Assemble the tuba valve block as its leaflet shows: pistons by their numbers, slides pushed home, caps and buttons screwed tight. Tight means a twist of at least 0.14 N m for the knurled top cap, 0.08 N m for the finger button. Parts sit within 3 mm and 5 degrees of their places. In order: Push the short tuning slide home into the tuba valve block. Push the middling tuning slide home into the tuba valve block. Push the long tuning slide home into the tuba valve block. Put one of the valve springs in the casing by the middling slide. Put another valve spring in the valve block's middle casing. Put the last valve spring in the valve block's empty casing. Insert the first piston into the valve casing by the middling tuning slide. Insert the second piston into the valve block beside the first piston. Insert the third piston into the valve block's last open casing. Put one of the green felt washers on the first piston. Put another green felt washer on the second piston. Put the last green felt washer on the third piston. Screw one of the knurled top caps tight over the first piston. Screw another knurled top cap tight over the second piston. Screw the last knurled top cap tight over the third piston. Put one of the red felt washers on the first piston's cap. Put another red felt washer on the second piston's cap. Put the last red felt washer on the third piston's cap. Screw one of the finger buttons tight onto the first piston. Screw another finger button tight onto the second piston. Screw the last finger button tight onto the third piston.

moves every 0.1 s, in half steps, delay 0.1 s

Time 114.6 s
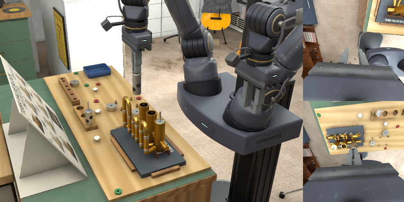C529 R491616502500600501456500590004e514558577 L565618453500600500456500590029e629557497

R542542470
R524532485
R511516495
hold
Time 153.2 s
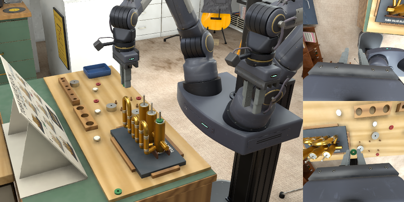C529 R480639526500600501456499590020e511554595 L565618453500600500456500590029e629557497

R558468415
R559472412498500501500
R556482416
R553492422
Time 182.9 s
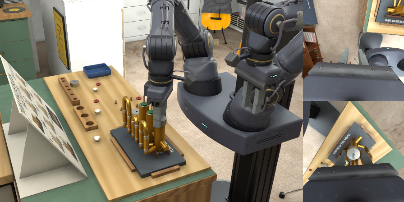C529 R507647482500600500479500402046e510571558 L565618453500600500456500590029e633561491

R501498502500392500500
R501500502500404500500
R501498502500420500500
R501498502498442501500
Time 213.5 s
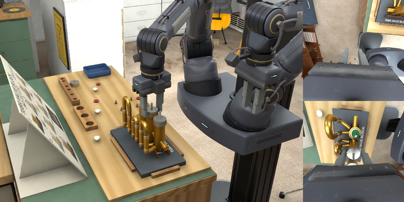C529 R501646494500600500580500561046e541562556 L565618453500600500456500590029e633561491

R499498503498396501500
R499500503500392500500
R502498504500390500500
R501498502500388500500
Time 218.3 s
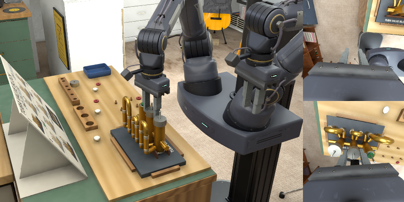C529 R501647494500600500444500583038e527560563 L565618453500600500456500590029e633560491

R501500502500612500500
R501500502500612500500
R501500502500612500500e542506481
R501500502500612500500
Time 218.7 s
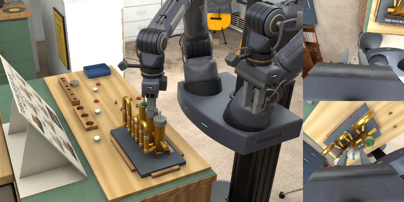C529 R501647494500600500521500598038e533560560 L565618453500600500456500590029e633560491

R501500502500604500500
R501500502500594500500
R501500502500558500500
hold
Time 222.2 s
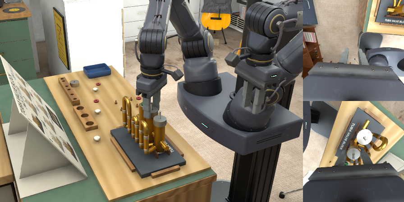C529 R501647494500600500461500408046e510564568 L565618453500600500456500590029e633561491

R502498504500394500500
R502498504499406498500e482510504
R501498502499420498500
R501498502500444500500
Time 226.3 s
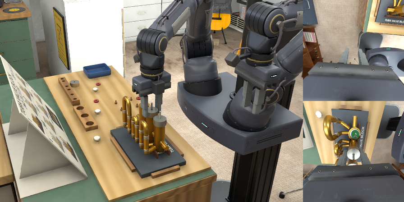C529 R501647494500600500582500557038e541562556 L565618453500600500456500590029e633560491

hold
hold
hold
hold
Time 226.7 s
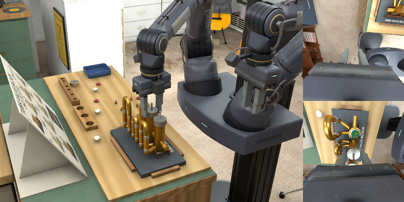C529 R501647494500600500582500557046e541562556 L565618453500600500456500590029e633560491

R502498504500494500500
R502498504500458500500
R502498504500418500500
R499498503500396500500
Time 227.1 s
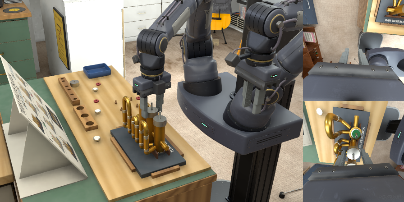C529 R501647494500600500575500567046e540561557 L565618453500600500456500590029e633560491

R501498502500392500500
R501498502500390500500e473498514
R501498502498390501500
R501498502498390501500
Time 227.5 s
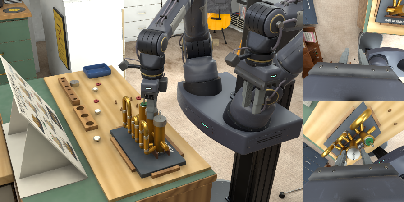C529 R501647494500600500507500600046e533560560 L565618453500600500456500590029e633561491

R500498504500388500500
R502500504502388499500
R501498502500390500500
R501498502500392500500
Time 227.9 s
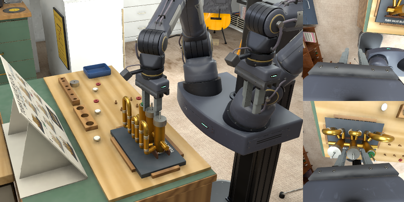C529 R501647494500600500433500574046e526560563 L565618453500600500456500590029e633561491

R502498504500392500500
R502498504500390500500
R501498502500388500500
R499500503500390500500
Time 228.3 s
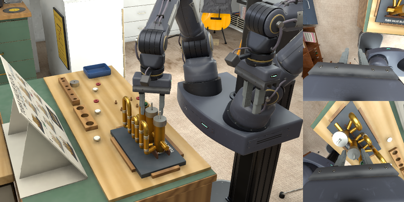C529 R501647494500600500400500503046e519561565 L565618453500600500456500590029e633561491

R501500502500392500500
R502500504500390500500e476506506
R502498504500390500500
R502498504500390500500
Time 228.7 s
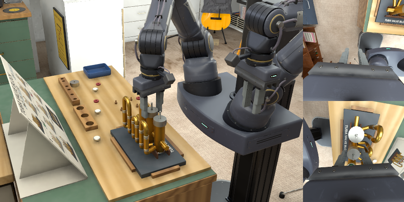C529 R501647494500600500428500430046e513563567 L565618453500600500456500590029e633561491

R501500502500390500500
R501500502500392500500
R501498502500392500500
R499498503500404500500
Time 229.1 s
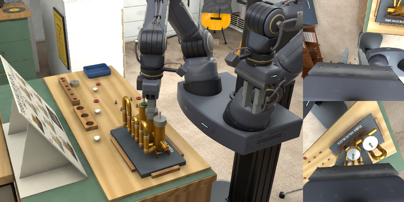C529 R501647494500600501500501400046e507565569 L565618453500600500456500590029e633560491

R500498504500420500500
R502498504499444498500
R503498503499466498485
R501500502498484501500
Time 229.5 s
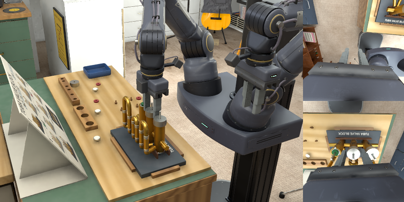C529 R501647494500600500556500417046e503568570 L565618453500600500456500590029e633560491

hold
R501498502500500500500
hold
hold
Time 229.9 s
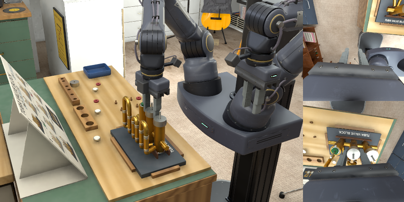C529 R501647494500600500561500421039e502568570 L565618453500600500456500590029e633560491

R501498502500506500500
R501498502500540500500
R501498502500576500500
R501498502500600500500
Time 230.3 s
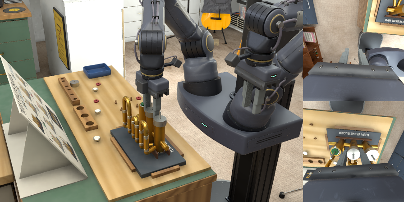C529 R501647494500600500553500415039e503567570 L564618453500600500456500590029e633560491

R501498502500608500500
R501498502500612500500
R501498502500612500500
R501498502500614500500
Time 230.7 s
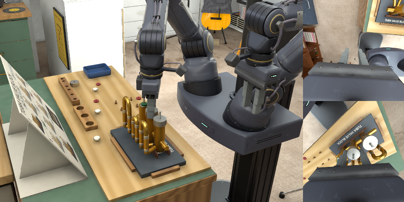C529 R501647494500600500480500402039e508565569 L565618453500600500456500590029e633560491

R501498502500612500500
R501498502500612500500
R501500502500612500500e538490487
R501500502500612500500
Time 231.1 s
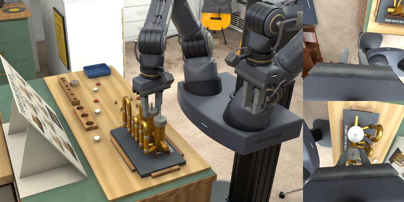C529 R501647494500600500414500448039e514562567 L565618453500600500456500590029e633560491

R502500504500612500500
R502500504500614500500
R502500504500612500500
R502500504500612500500
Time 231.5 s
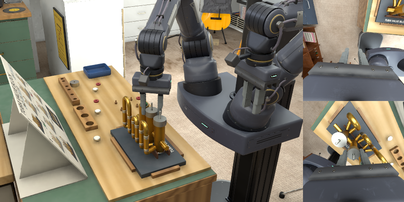C529 R501647494500600500404500527039e522561565 L565618452500600500456500590029e633561491

R501500502500612500500
R501500502500610500500
R501500502500614500500
R501500502500612500500
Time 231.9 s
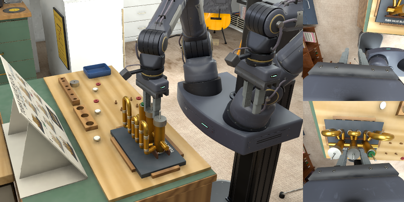C529 R501647494500600500453500588039e529560562 L565618453500600500456500590029e633561491

R501500502500612500500
R501500502500612500500
R501500502500610500500
R501500502500596500500e534506483
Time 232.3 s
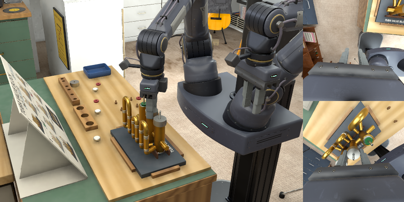C529 R501647494500600500532500595039e535561559 L565618453500600500456500590029e633561491

R501500502500574500500
R502498504500556500500
R502498504498542501500
R500498504498524501500
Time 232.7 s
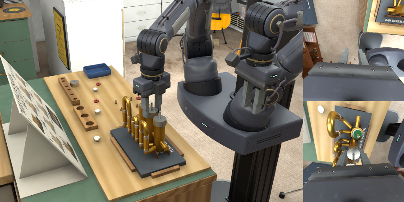C529 R501647494500600500577500563039e541562556 L565618453500600500456500590029e633560491

R500498504500510500500
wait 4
R500498504
hold
hold
R500498504500504500510
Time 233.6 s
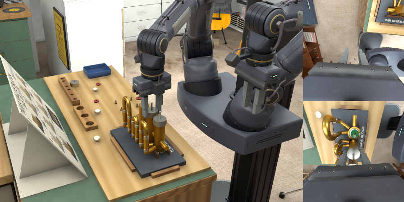C529 R501647494500600500583500556038e542562556 L565618452500600500456500590029e633560491

R500498504500504500508
hold
hold
hold
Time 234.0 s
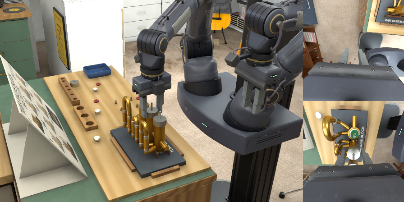C529 R501647494500600500584500555046e542562556 L565618453500600500456500590029e633560491

R502500504
R500490504
R498470505500498500500
R493448514500494500500
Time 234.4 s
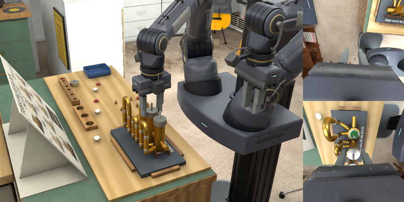C529 R501646495500600500584500554046e542561556 L565618453500600500456500590029e633560491

R482434528500490500500
R467438548500484500500
R452456565500476500500
R445478577500470500506
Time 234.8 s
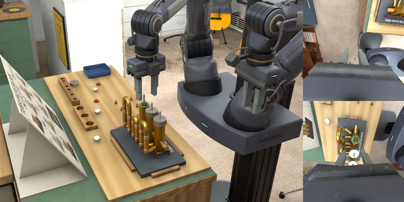C529 R496634501500600500579500562046e540557563 L565618453500600500456500590029e633560491

R437494585500466500500
R435506590500466500500
R433514591500466500500
R435522590501466502500
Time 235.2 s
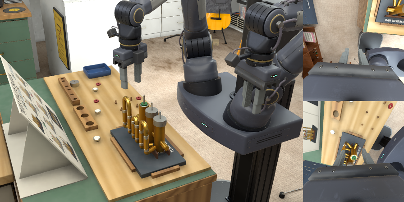C529 R482633519500600499561500579052e533553574 L565618453500600500456500590029e633560491

R440528586501466502500
R440532586500466500500e468500532
R439532584500466500500
R436534588500466500500
